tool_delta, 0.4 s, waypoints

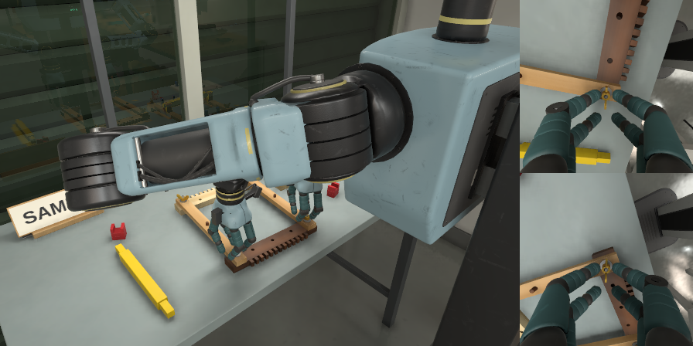R 115 580 795, -1 100 1, 30 1 -95, 15, tips 18 -15 131, 19 15 131, -19 15 131, -19 -15 130. L -58 578 660, 0 100 0, 74 0 -67, 15, tips 19 16 131, 19 -15 131, -19 -15 131, -19 15 131. Base. Camera 641, 0 50 86, 100 -1 0

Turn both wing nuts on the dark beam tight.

R500516490500500389500t500500500i500500500m500500500r500500500 L501514491500500389500t500500500i500500500m500500500r500500500 B500500500
